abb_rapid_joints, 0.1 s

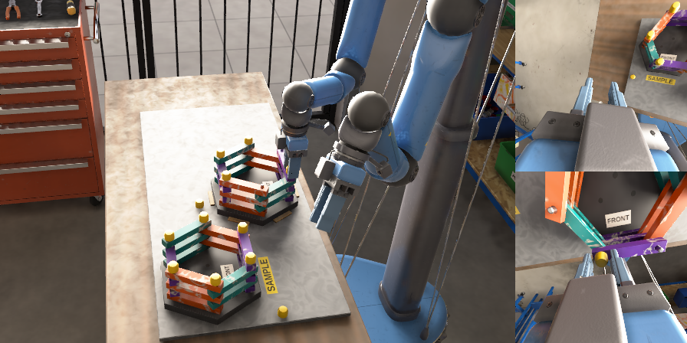R joints -47 11 100 0 -111 47, 364 91 1016, 0 0 -100, 0 -100 0, 35. L joints 41 15 132 0 -114 -45, 425 517 1228, 41 36 -84, 1 -92 -39, 32. Torso joints 844. Base. Camera 744 1328 2020, -18 -76 -62, -98 19 4
T_ROB_R: MoveAbsJ [-47.1,11.4,99.6,0.1,-110.9,47.0], vmax, fine, tool0;
T_ROB_R: g_MoveTo 35.0;
T_ROB_L: MoveAbsJ [41.2,15.5,131.7,0.1,-114.0,-45.3], vmax, fine, tool0;
T_ROB_L: g_MoveTo 31.9;
Set_torso [844.2];
Set_base [0.0,0.0,0.0];

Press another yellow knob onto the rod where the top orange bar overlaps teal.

T_ROB_R: MoveAbsJ [-47.1,11.5,99.6,0.2,-111.1,47.0], vmax, fine, tool0;
T_ROB_L: MoveAbsJ [41.0,15.1,131.6,0.0,-113.6,-45.2], vmax, fine, tool0;
Set_base [0.0,0.1,0.0];
